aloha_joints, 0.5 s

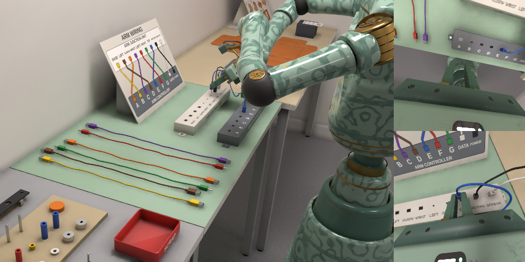R joints 92 24 -121 96 45 -70 -54, 590 -115 83, 72 0 -69, 0 -100 0, 11. L joints 68 34 -63 118 127 -140 -52, 407 136 180, -2 0 -100, -1 -100 0, 23. Torso joints 329. Base. Camera 86 1488 729, 29 -84 -45, -93 -36 7
[1.179, 0.595, -1.097, 2.052, 2.211, -2.443, -0.902, 0.21, 1.602, 0.412, -2.109, 1.683, 0.787, -1.228, -0.939, 0.10, 0.329, 0.000, 0.000, 0.000]

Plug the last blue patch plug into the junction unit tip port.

[1.179, 0.595, -1.097, 2.052, 2.210, -2.443, -0.902, 0.21, 1.572, 0.399, -2.113, 1.660, 0.760, -1.223, -0.927, 0.00, 0.329, 0.000, 0.000, 0.000]
